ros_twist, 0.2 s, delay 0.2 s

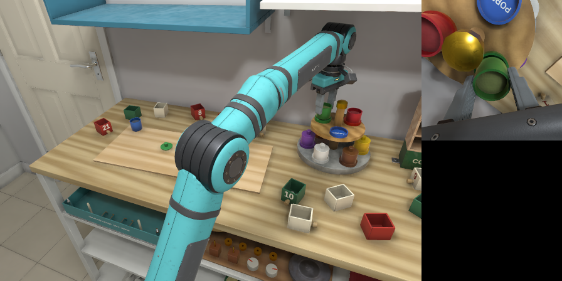R 729 -525 160, 0 0 -100, -60 80 0, 44. Camera -154 -244 641, 82 10 -57, 8 -100 -6

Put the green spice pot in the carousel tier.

twist: {linear: {x: 0.001, y: -0.003, z: -0.005}, angular: {x: 0.00, y: 0.00, z: 0.00}}
gripper: {position: 0.034}
